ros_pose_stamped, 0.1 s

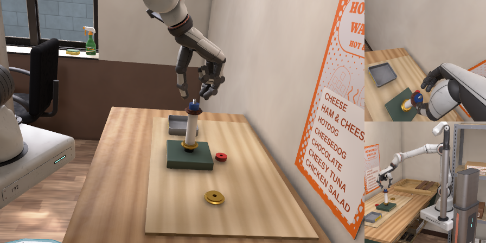R 509 314 1052, -2 0 -100, 70 71 -1, 43, tips 22 34 177, 33 98 178, 9 99 178, -14 57 94, -30 55 84. Camera 742 -517 1321, -28 88 -39, 94 34 9
pose: {position: {x: 0.5091, y: 0.3136, z: 1.0523}, orientation: {x: -0.378, y: -0.926, z: 0.003, w: 0.008}}
gripper: {position: 0.0430}
thumb: {thumb_x: 0.0219, thumb_y: 0.0341, thumb_z: 0.1767}
index: {index_x: 0.0333, index_y: 0.0982, index_z: 0.1782}
middle: {middle_x: 0.0092, middle_y: 0.0987, middle_z: 0.1778}
ring: {ring_x: -0.0141, ring_y: 0.0570, ring_z: 0.0939}
little: {little_x: -0.0303, little_y: 0.0554, little_z: 0.0842}

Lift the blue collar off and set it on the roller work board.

pose: {position: {x: 0.5092, y: 0.3131, z: 1.0332}, orientation: {x: -0.378, y: -0.926, z: 0.002, w: 0.007}}
gripper: {position: 0.0351}
thumb: {thumb_x: 0.0213, thumb_y: 0.0381, thumb_z: 0.1767}
index: {index_x: 0.0333, index_y: 0.0933, index_z: 0.1782}
middle: {middle_x: 0.0092, middle_y: 0.0937, middle_z: 0.1778}
ring: {ring_x: -0.0142, ring_y: 0.0569, ring_z: 0.0933}
little: {little_x: -0.0299, little_y: 0.0554, little_z: 0.0841}
